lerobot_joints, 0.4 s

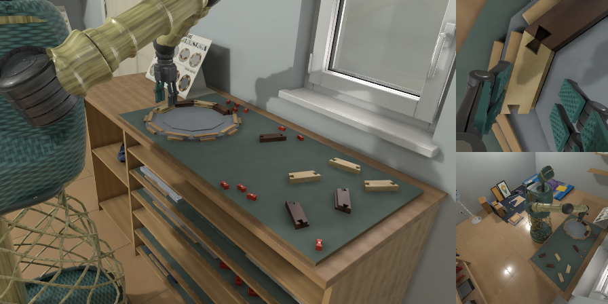R joints 116 -6 60 96 -63 -57 62, 594 278 76, 0 0 -100, 42 -91 0, 54. Torso joints 613. Base. Camera -25 -1106 625, 50 73 -46, 84 -54 5
{"j1.pos": 116.4, "j2.pos": -6.3, "j3.pos": 59.5, "j4.pos": 96.1, "j5.pos": -62.9, "j6.pos": -57.2, "j7.pos": 61.9, "grip.pos": 48, "t1.pos": 613.2, "forward.pos": 0.0, "left.pos": 0.0, "turn_left.pos": 0.0}

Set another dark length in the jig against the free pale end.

{"j1.pos": 118.7, "j2.pos": 2.8, "j3.pos": 57.9, "j4.pos": 105.3, "j5.pos": -65.4, "j6.pos": -56.2, "j7.pos": 56.9, "grip.pos": 49, "t1.pos": 613.0, "forward.pos": 0.0, "left.pos": 0.0, "turn_left.pos": 0.0}
